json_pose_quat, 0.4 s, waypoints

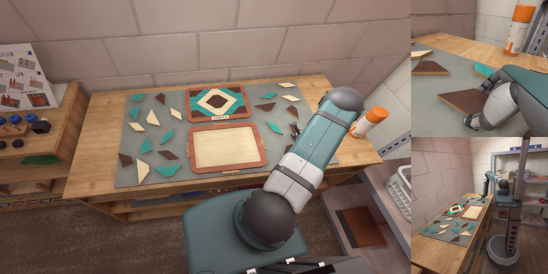R 464 -469 27, 57 1 -82, 0 -100 -1, 32, tips 16 16 124, 16 83 126, 6 44 69. Base. Head -13 57. Camera 8 158 906, 53 -12 -84, -22 -98 0
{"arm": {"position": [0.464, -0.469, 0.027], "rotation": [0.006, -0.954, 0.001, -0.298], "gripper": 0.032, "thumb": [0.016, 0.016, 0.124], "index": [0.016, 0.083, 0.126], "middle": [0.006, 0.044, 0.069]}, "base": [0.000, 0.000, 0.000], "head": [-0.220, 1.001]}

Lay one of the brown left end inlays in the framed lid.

{"arm": {"position": [0.466, -0.468, 0.027], "rotation": [0.012, -0.960, -0.012, -0.281], "gripper": 0.017, "thumb": [0.016, 0.025, 0.123], "index": [0.016, 0.071, 0.125], "middle": [0.006, 0.044, 0.065]}}
